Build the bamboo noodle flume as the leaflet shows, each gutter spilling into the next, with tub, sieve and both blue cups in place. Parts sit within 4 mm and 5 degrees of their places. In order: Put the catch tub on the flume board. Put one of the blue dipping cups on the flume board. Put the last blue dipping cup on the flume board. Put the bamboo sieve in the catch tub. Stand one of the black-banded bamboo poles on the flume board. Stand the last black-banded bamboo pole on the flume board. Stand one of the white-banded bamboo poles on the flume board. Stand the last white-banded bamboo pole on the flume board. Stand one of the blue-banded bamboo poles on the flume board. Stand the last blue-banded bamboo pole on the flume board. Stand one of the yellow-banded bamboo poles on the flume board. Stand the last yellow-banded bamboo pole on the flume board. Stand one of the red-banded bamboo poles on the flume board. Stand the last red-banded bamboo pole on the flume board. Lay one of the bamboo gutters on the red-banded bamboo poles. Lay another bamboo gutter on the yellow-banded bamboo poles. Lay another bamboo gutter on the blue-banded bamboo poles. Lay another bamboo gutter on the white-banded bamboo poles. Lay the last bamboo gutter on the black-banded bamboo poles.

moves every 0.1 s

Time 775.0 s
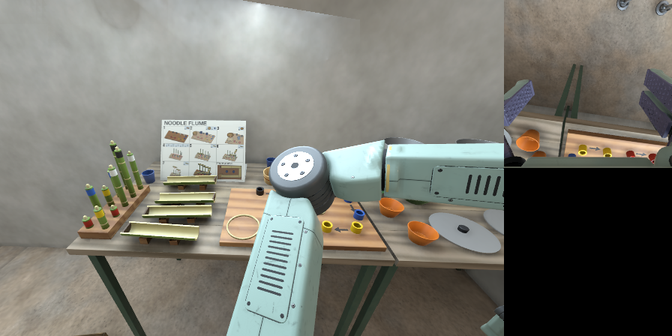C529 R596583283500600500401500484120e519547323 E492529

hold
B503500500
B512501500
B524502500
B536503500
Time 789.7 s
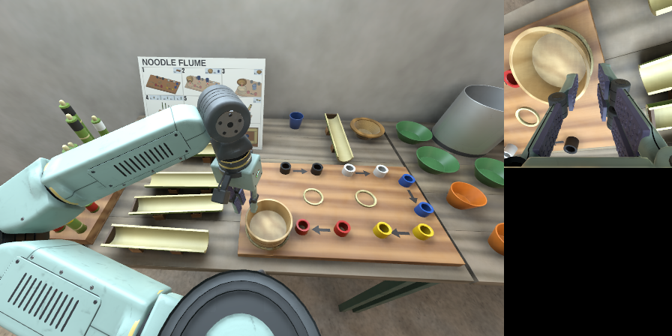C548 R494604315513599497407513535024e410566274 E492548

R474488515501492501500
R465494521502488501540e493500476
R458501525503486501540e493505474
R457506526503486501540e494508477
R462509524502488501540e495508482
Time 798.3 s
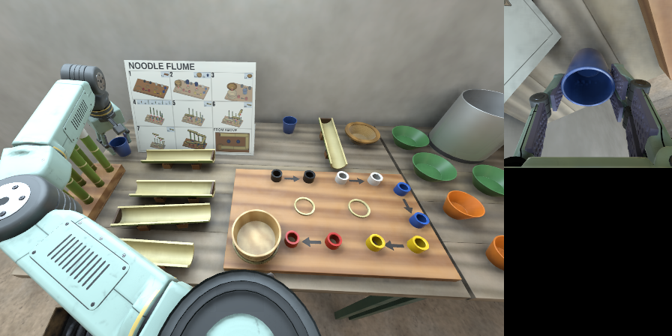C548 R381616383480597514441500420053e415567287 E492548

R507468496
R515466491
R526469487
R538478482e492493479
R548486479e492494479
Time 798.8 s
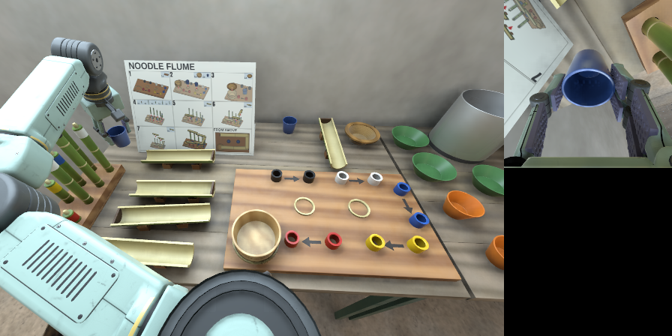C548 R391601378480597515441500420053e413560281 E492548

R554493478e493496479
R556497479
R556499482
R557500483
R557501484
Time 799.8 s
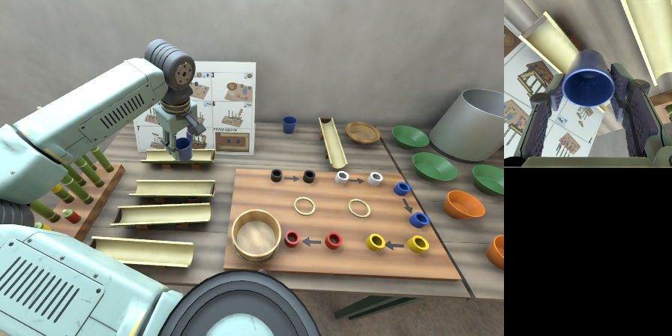C548 R449598360480597515441500420052e413555276 E492548

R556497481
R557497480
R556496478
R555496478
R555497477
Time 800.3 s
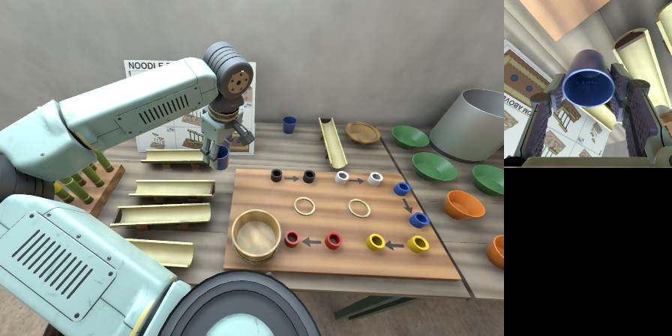C548 R477596349480597515441500420052e419549285 E492548

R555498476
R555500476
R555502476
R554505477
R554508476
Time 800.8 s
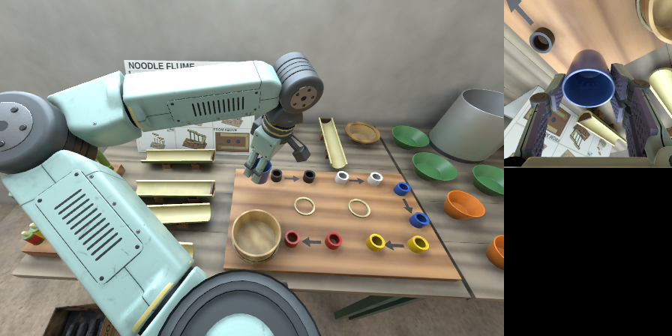C548 R502597338480597515441500420052e432541300 E492548

R554512477
R552515479e542496535
R545516483e540512537
R537516486e533517532
R525513491e523512520
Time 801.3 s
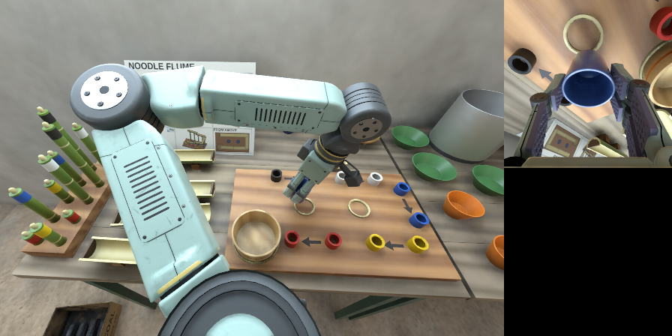C548 R529604328480597515441500420052e451542318 E492548

R516509494
R507504498
hold
hold
hold
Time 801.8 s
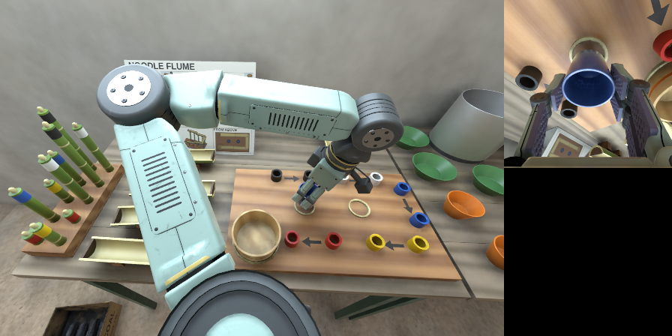C548 R533607326481597514441500420052e455543321 E492548

R500503500
R500507499501500500500
R500511499502500500500
R501511499502500499500
R501510499
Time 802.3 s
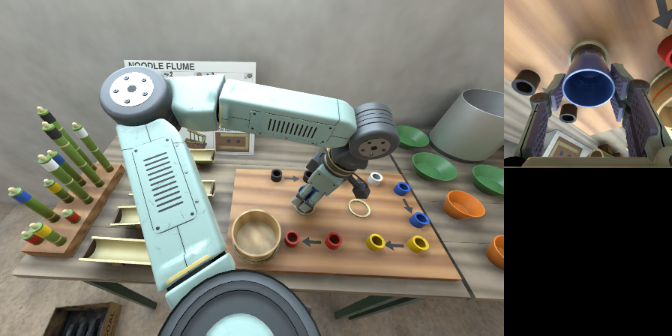C548 R533610326481597516441502420052e455544321 E492548

R500508500
R500505500
R500503500
hold
hold
R500501500500500500520
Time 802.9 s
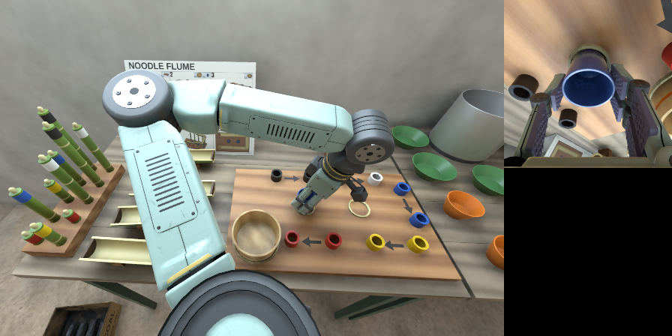C548 R534613326481597516441502420052e455545322 E492548

hold
hold
hold
hold
hold
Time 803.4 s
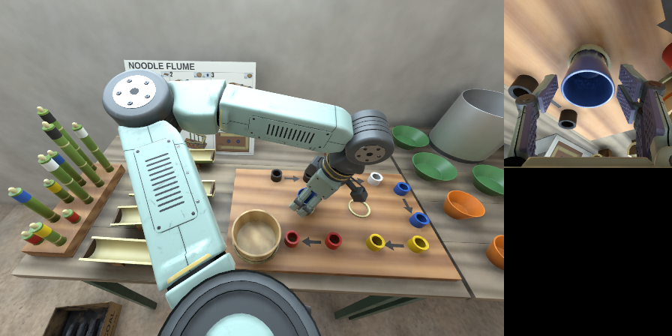C548 R534613326481597517441502420073e455545322 E492548

hold
hold
R500495500
R500489500
R500482500
R500478500
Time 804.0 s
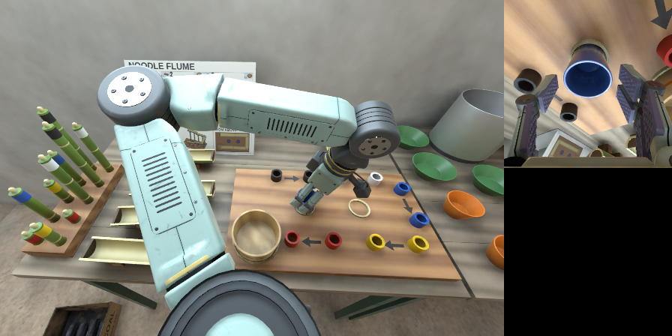C548 R534608326481597517441502420073e455543321 E492548

R500479503
R500483507
R500485515
R500485523
R500486533
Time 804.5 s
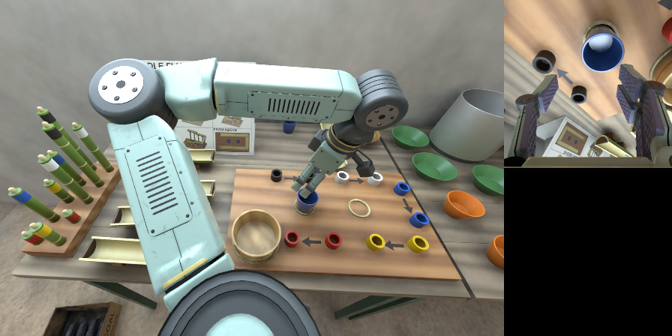C548 R533599333481597516441502420073e455541319 E492548

R500487543500500501503
R501490551
R501494556
R501498558500500500500
R501500560
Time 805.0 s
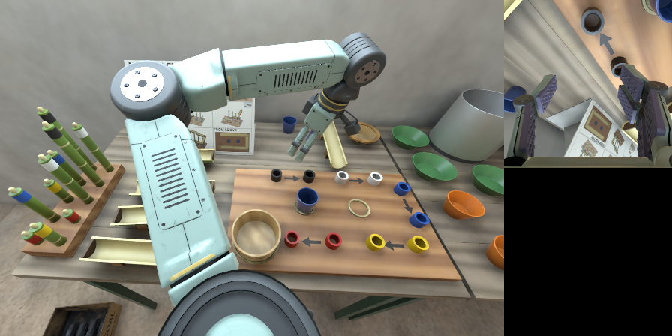C548 R533595358481597515441501419076e459542323 E492548

R501502559
R502503560
R501504560
R501504559
R501505557501500500500
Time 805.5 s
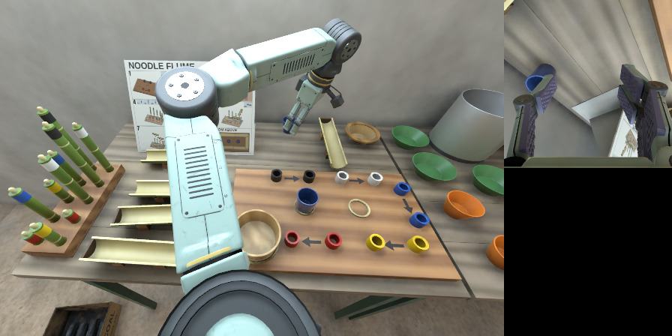C548 R533596391481597514441500419076e471547329 E492548

R501505555
R501506549
R501506543
R502507537501501500500
R501507531
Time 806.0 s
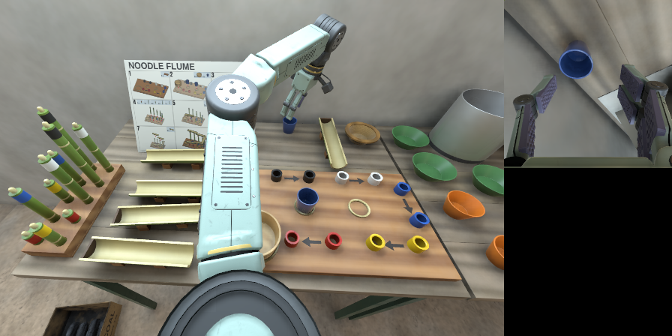C548 R533599413481597514441499419076e488552334 E492548

R501509524
R501508518
R501507512
R501506507
hold
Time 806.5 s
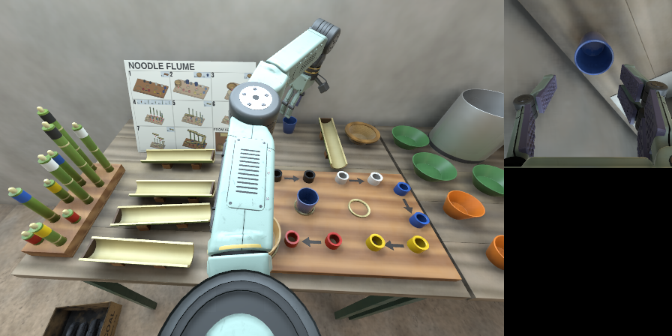C548 R533603420481597514441500420076e498556335 E492548

hold
hold
R499503498
R498508495
R498515494
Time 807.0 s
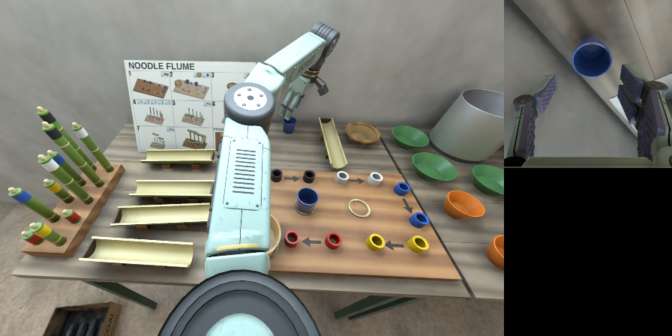C548 R533605419480597515440500420076e495556335 E492548

R499521495
R499523497
R500522499
R500517500
R500513500
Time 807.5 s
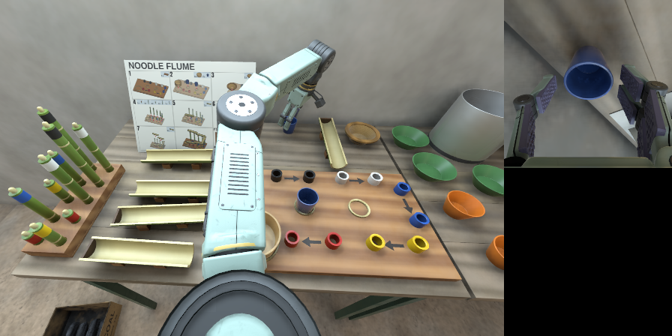C548 R533615418481597515440500420076e491561336 E492548

R499509500
R500506500
hold
hold
R500500500500500500473
hold
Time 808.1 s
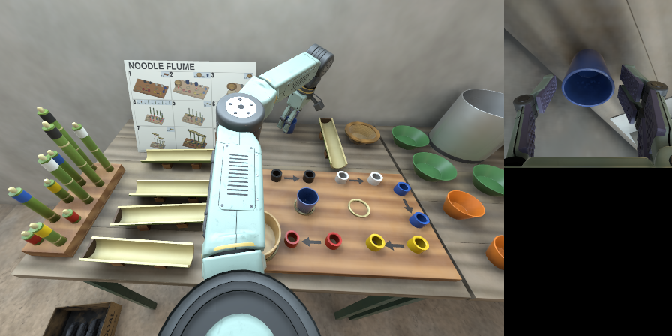C548 R533617418481597515440500420075e491562336 E492548

hold
hold
hold
hold
hold
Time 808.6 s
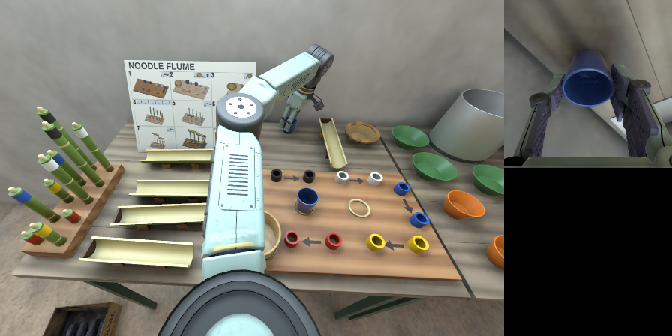C548 R533617418481597515440500420053e491562336 E492548

hold
R500500500500500500493
R500500500500500500504
hold
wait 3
R500495500
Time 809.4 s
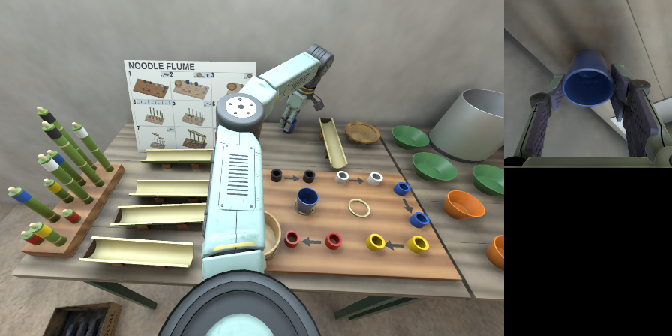C548 R533617418481597515440500420053e491562336 E492548

R500491499
R502488495
R505488488
R509488477
R513487466
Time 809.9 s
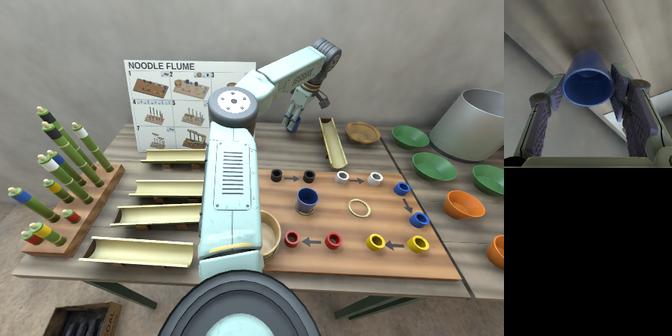C548 R535612411480597515440501420053e488558335 E492548

R517486457
R519486451
R521487448
R521487447e490491496
R520488448
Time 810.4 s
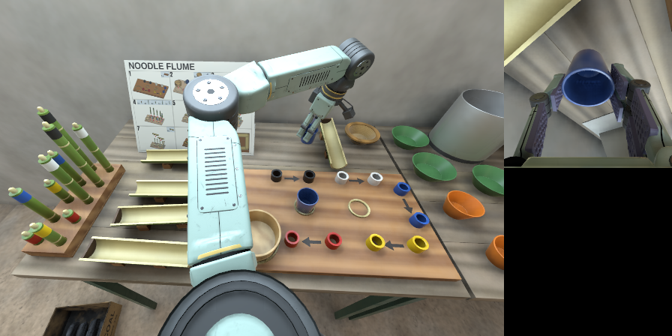C548 R546605386481597516440501420053e479552333 E492548

R521489447
R521489447
R521489447
R520492447
R520495447
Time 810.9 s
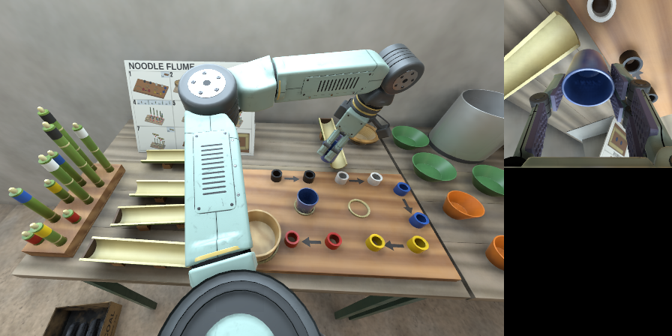C548 R556600359481597515440501420053e480547331 E492548

R522498446
R522500446
R522503448
R522506449
R518510457
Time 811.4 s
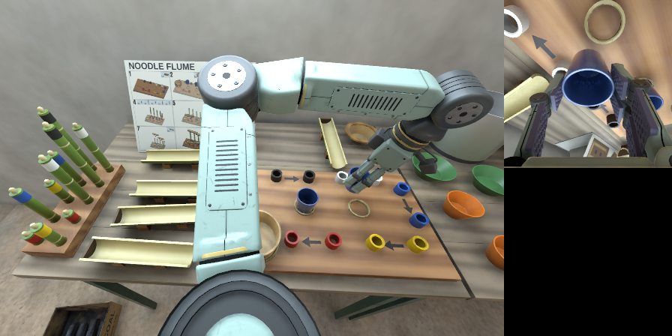C548 R567602333480597515440501420053e488544331 E492548

R514513467
R509513479
R505510488
R502506495
hold
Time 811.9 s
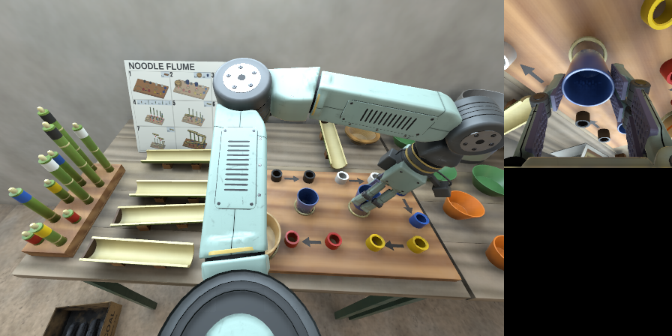C548 R571607325481597515441500420053e494545332 E492548

hold
hold
R500503500
R500507500500500501500
R501510500
R501510501500500501500
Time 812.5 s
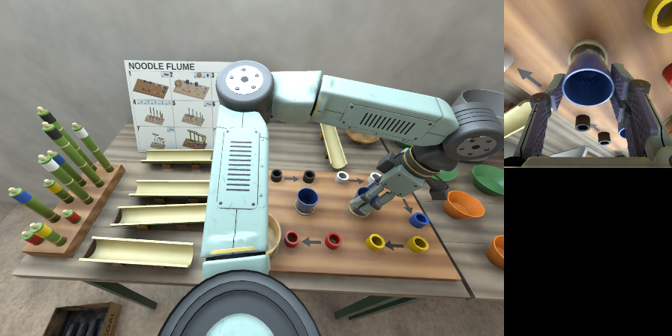C548 R571610325480597515440499420053e495546332 E492548

R500509501
R500508500
R500505500
R500503500
hold
hold
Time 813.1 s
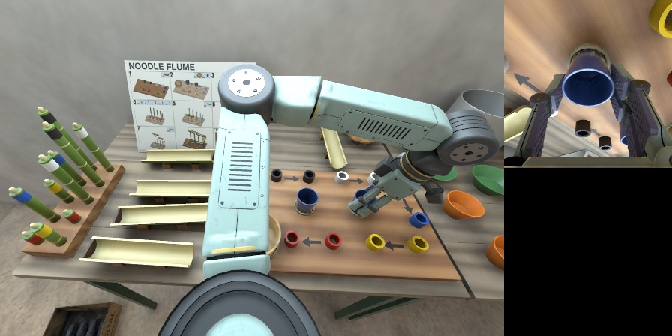C548 R571613325479597515440499420053e495547333 E492548

R500501500500500500520
hold
hold
hold
hold
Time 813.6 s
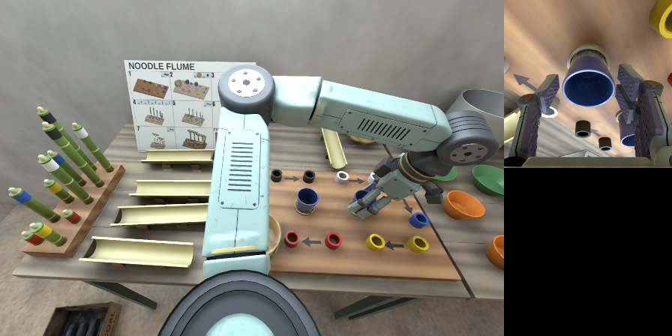C548 R571613325479597515440499420073e495547333 E492548

hold
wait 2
R500495500
R500489500
R500483500
R500480500
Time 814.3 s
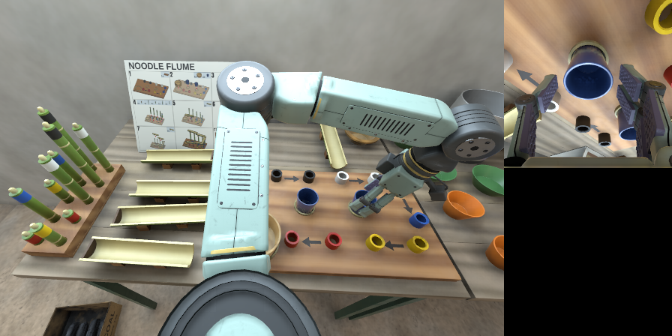C548 R571610325480597515440500420073e495546332 E492548

R501481502
R502484505
R503486511499500499500
R505487516
R507489523498499498500
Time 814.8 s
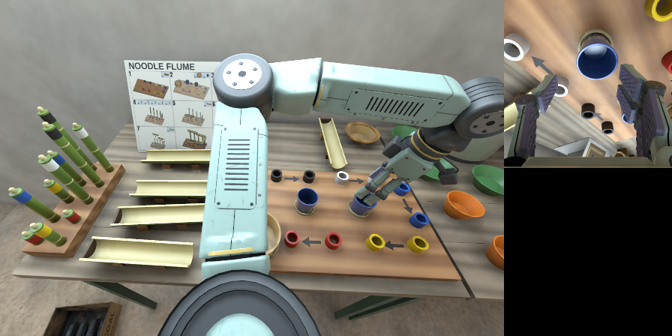C548 R572601328480597514440499420073e495543331 E492548

R510492529498500497469
R513496539497500496500
R515499546497500495500
R516501551497500495500
R517502553498500495500
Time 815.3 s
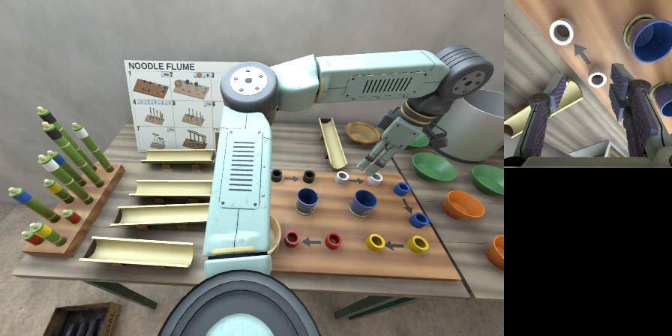C548 R579598349487599508441499419050e498547333 E492548

R518502554498500496500
R518502553498500496500
R517503551499500496500
R516504547499500496500
R514505542500501496500
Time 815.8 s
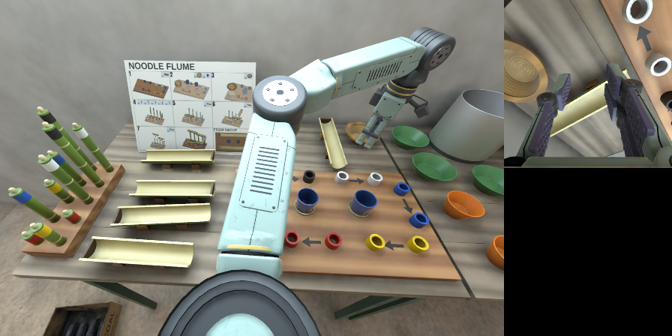C548 R587599376494600503441499419042e512553333 E492548

R513506538500501497500
R511507533500500497500
R510508526499500498500
R507509520500500498500
R506509514500500498500
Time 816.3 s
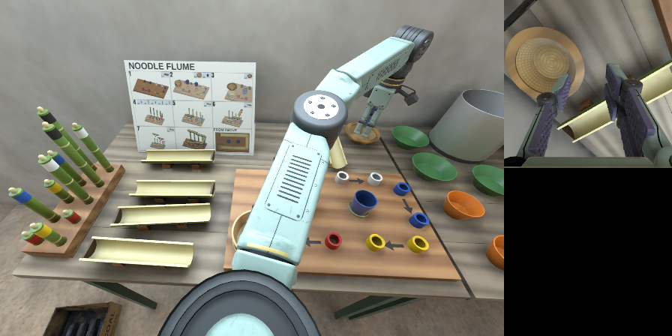C548 R592603391498600500441499420042e528558329 E492548

R504507509
R503505506500500499500
hold
hold
hold
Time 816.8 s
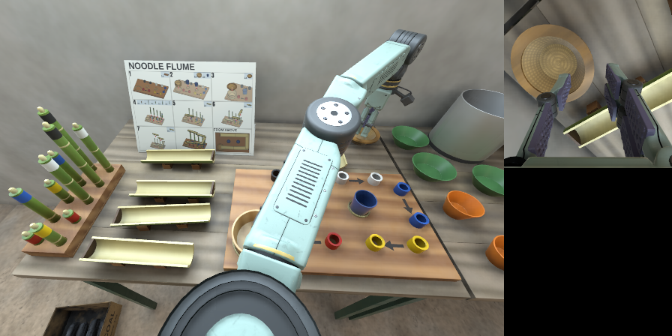C548 R593606394500600500441500419042e533559328 E492548

R500504500
R499510499
R499517499
R498520499
R499518499
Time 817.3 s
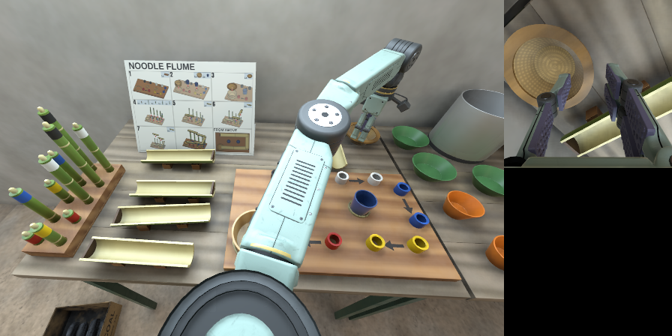C548 R592611394500600500441500419042e529562330 E492548

R499514500
R501510500
R500506500
hold
hold
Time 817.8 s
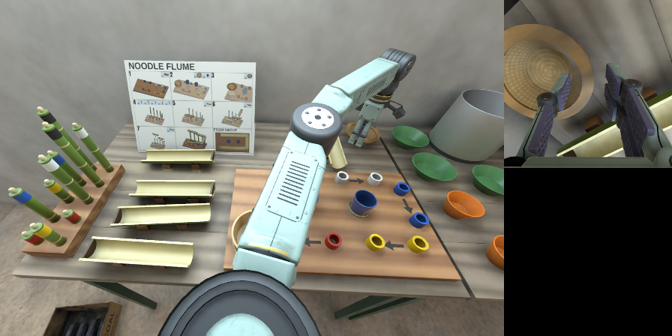C548 R592616393500600500441500419042e527564331 E492548

hold
R500500500500500500460
R500500500500500500460
R500500500500500500460
hold
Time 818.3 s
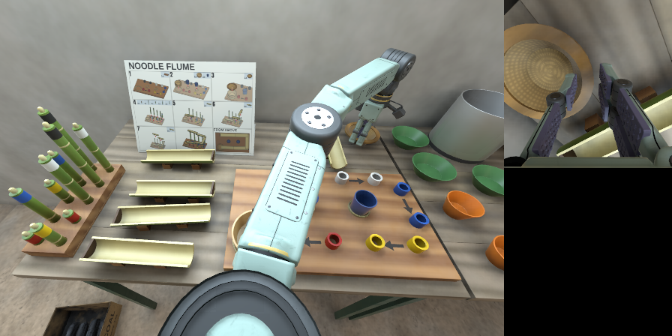C548 R592616394500600500441500419027e527564331 E492548

hold
hold
hold
hold
hold
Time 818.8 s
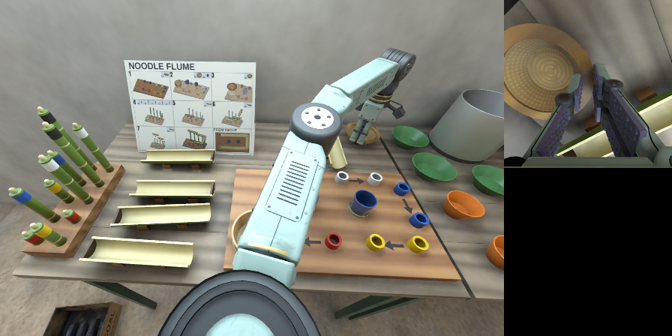C548 R592616394500600500441500419012e527564331 E492548

hold
hold
hold
R500496500
R500490499
R496483496500502500500
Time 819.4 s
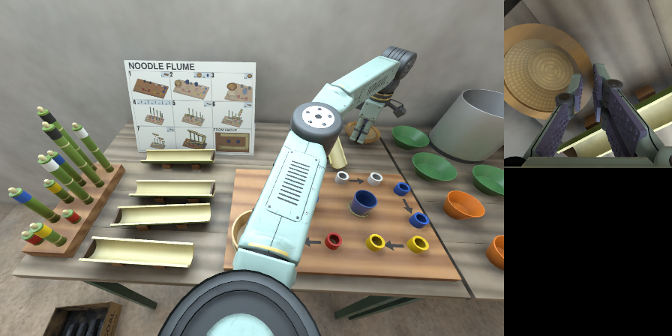C548 R592614393500600500441500419012e528563331 E492548

R491479491500506500500
R481476483500511500500
R474475475500515500500
R468477470499517500500
R465478467499519500500
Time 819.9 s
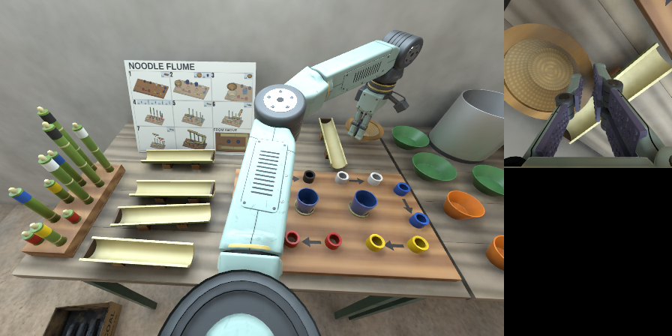C548 R582603384500600501426501433012e507556335 E492548

R463480467499520500500
R462482468499520500500
R460484469498520500500
R459487470498520501500e454499494
R457489470499520501500e454501492
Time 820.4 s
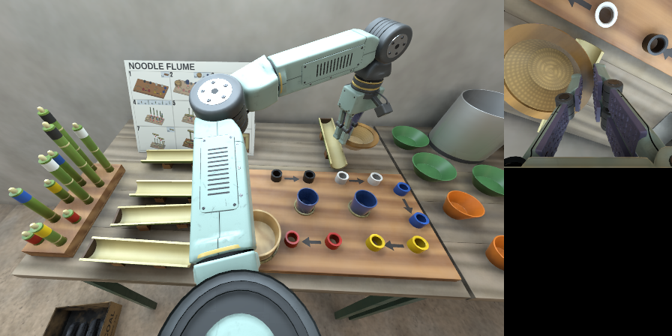C548 R563594367501600501407501463012e481552333 E492548

R456492469499520501500e452499488
R456494469499520500500e451490482
R455496468499520500500e451491479
R456497468499519500500e454499479
R456498467499520500500e455503477
